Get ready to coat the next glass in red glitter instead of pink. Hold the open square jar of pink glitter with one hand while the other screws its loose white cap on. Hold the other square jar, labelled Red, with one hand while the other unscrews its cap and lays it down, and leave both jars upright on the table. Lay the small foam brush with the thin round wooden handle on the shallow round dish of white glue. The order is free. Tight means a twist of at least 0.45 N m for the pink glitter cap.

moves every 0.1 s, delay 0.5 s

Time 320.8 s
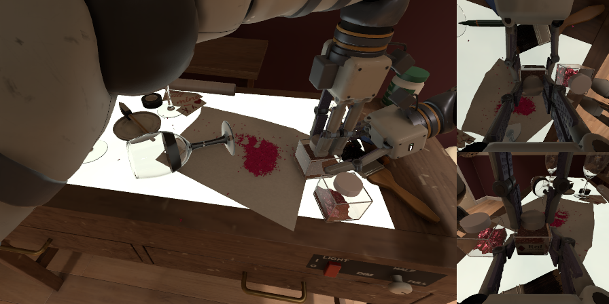C544 R546574326409540489488500599056e602529269 L541562325500600500513500401036e484509289

hold
hold
L500500500500500500513
hold
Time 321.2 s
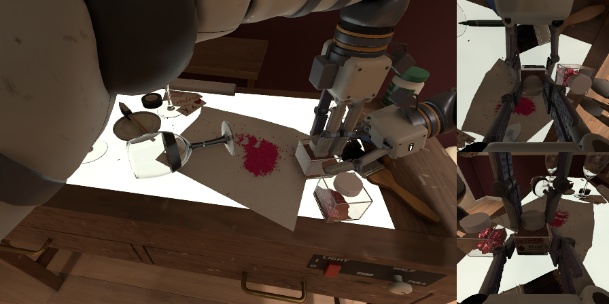C544 R546574326409540489488500599056e602529269 L541562325500600500513500401036e484508289

hold
hold
hold
L500500500500503500500
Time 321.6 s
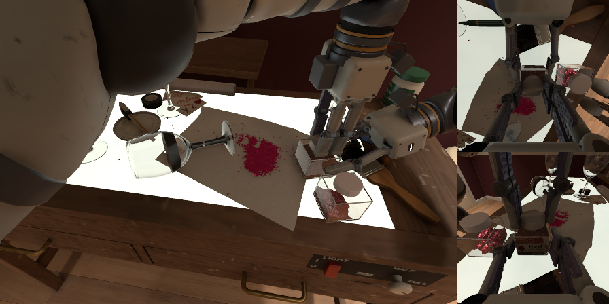C544 R546574326409540489488500599056e603529269 L541562325500600500513500401036e484508289

L500500500500519500500
L500500501500536500500e498506503
L500500501500544500500
L500500501500545500500
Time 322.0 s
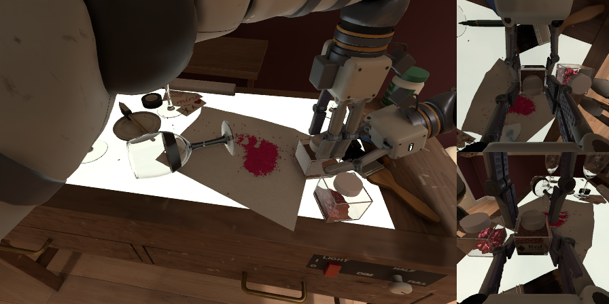C544 R546574326409540489488500599056e603529269 L541562325500600500513500401050e484508289

L500501500500546500500
L500501500500545500500
L500500500500545500500
L501500500500543500500
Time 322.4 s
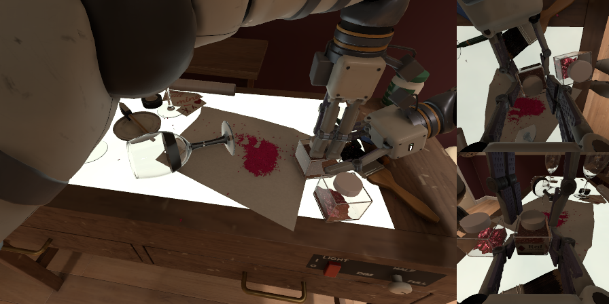C544 R546575326409540489488500599056e602529269 L541562325500600500477500403050e484509290

L501500500500526500500
hold
L500500500500501500500
hold
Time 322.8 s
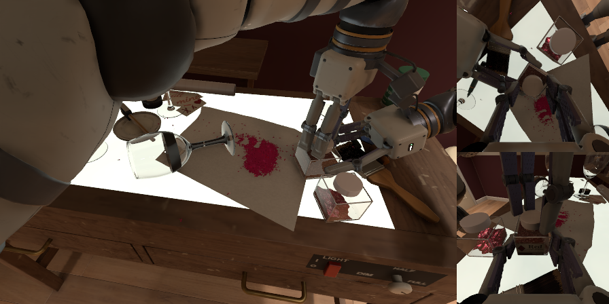C544 R546575326409540489488500599056e602529269 L541562325500600500420500440050e484510290

hold
hold
L500500500500499500476
hold
